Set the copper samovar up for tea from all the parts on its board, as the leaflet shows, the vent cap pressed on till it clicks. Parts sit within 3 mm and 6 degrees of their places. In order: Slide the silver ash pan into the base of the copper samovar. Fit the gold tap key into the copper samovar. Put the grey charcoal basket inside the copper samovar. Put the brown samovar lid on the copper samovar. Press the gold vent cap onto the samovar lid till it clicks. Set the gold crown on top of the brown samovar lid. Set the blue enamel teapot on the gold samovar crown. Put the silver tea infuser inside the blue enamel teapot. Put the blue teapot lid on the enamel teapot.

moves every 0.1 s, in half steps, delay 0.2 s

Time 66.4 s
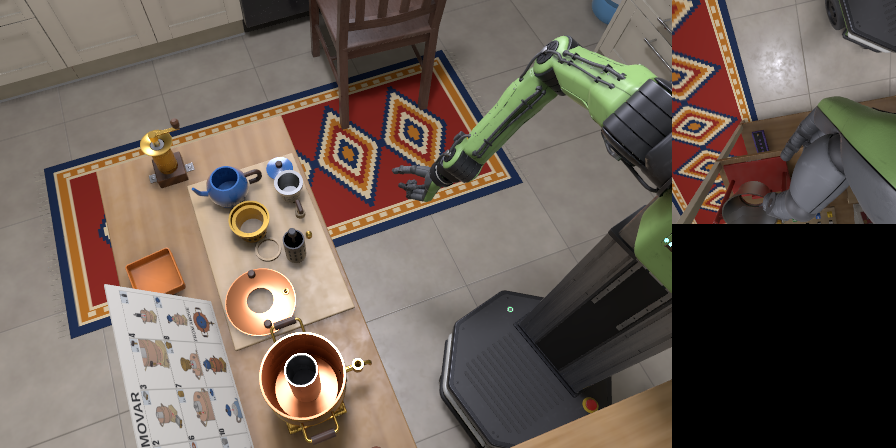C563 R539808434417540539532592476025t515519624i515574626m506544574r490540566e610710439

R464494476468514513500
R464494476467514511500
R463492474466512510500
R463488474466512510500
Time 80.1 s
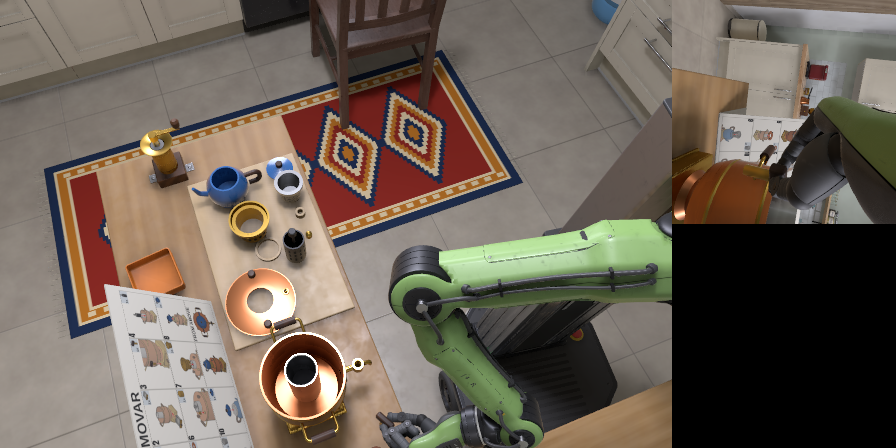C563 R522756279430552549440494420001t516535623i516557624m507545562r490543555e530685317

R497508514500504500500 B500500500
R495516533501508498500
R491526558501514498500
R486534576501518498500
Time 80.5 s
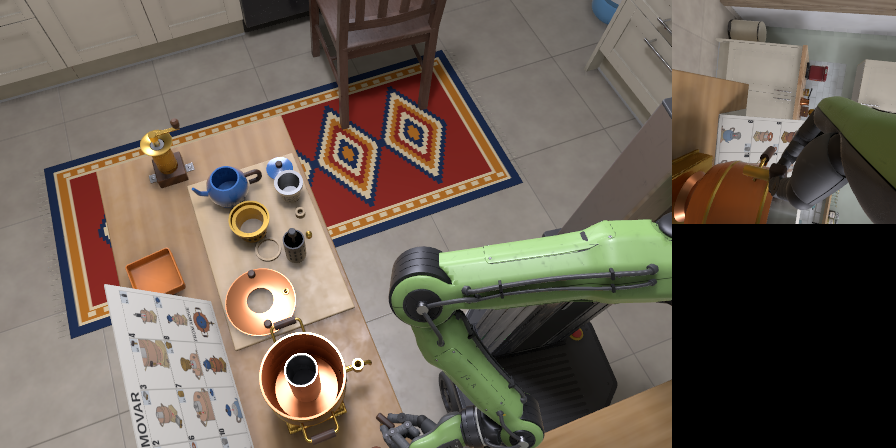C563 R522757279430552549440494420001t516535623i516557624m507545562r490543555e530686317

R480536589500522500500
R473534594498524504500
R463526582497526510500
R458516566496524513500
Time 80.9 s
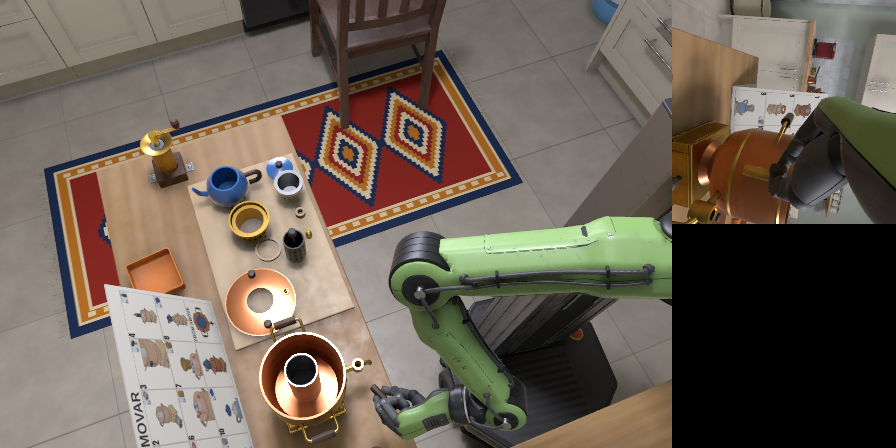C563 R519763294437552557431495428001t516535623i516557624m507545562r490543555e531687324

R468520538494518508500t501515495
R482526518496512500500
R494518504
hold
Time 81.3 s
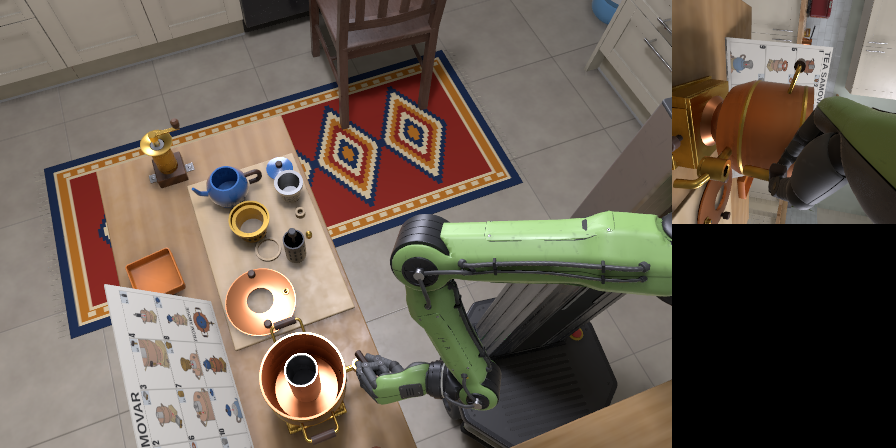C563 R512768309443550566421487441001t516535623i516557624m507545562r490543555e533689331

hold
hold
R500500500
R502500501499498497500
R504502502500496496500
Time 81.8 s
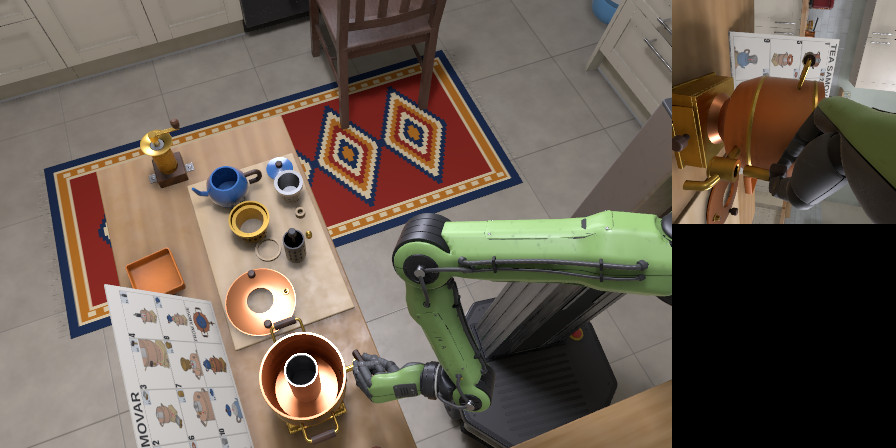C563 R511770309445551567419488443001t516535624i516557624m507545562r490543555e534691333

R504504500500496496500
R504506502500498496500
R502508501
R500510500499502497500
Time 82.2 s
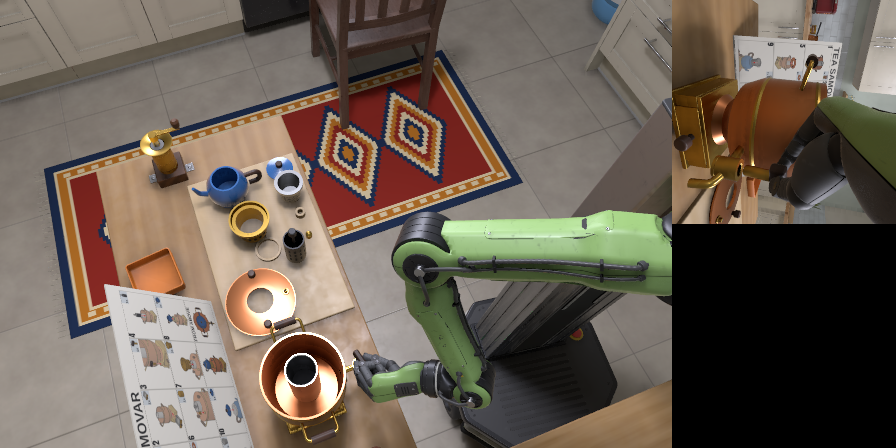C563 R511771309445552565420490441001t516535624i516557624m507545562r490543555e533690333

R499510497
R500510500500504500500
R500508500500504500500
hold
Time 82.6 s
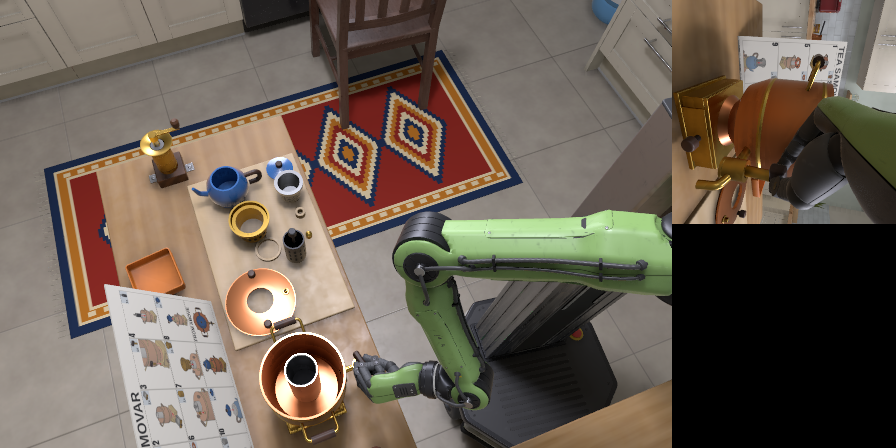C563 R511773309447553566419491442001t515535624i516557624m507545562r490543555e534691333

hold
hold
R498502499501506503500
R496506498503510504500
R496512498503516504500
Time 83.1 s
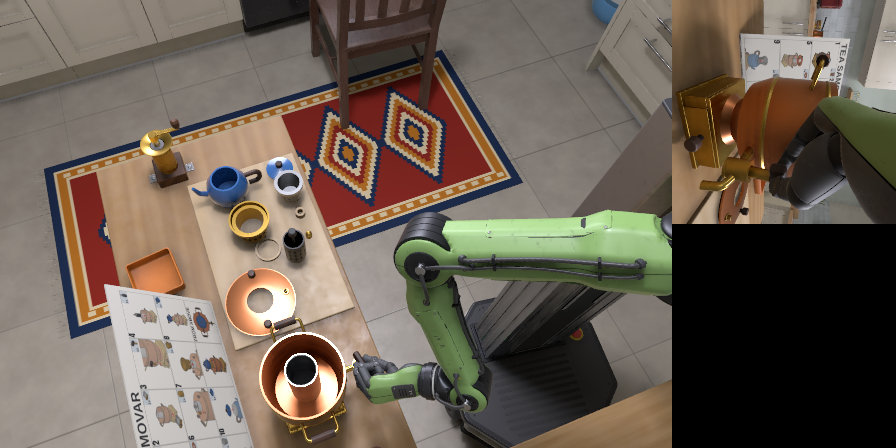C563 R511774309448553567418491443001t515535623i516557624m507545562r490543555e535693334

R496516498502518505500
R497518496503516504500
R499516497502512501500
hold
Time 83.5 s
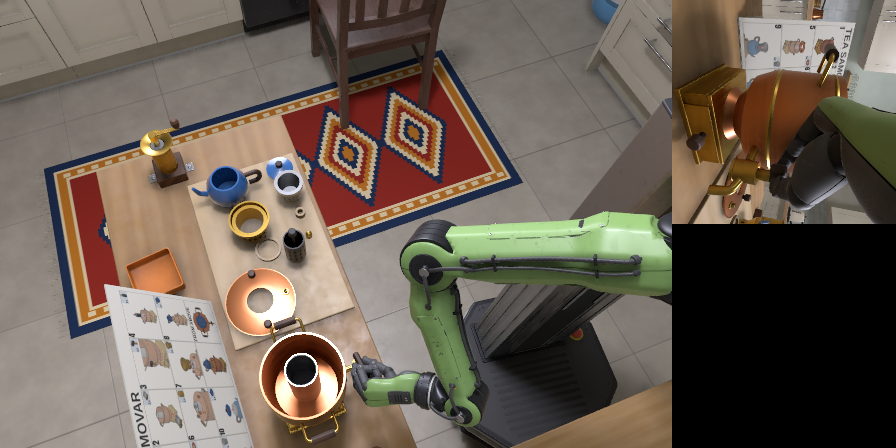C563 R511777309454551573412489453001t515535623i516557624m507545562r490543555e538700335

R500502500
hold
hold
Rt502507498i501494498
Rt499500500i500499500
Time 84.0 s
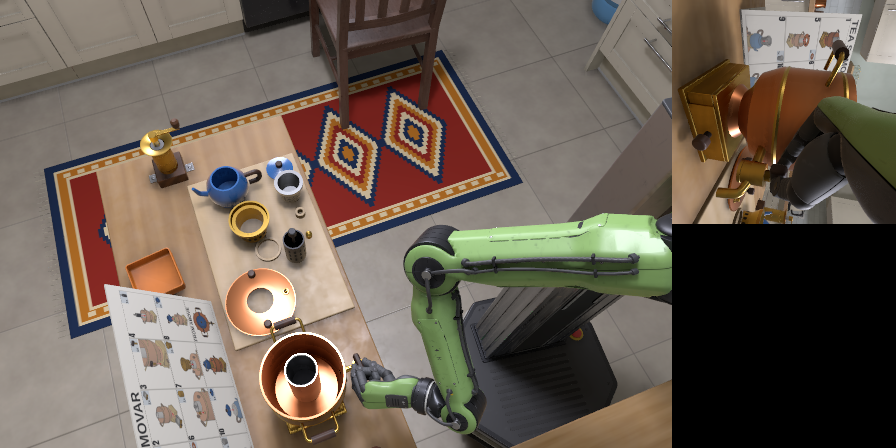C563 R511778309457550575411489456001t515536623i516557625m507545562r490543555e540704334

Rt500499500i500501500
Rt500497500i500502500
Ri500503500
hold
Rt500499500m500500502r500499502
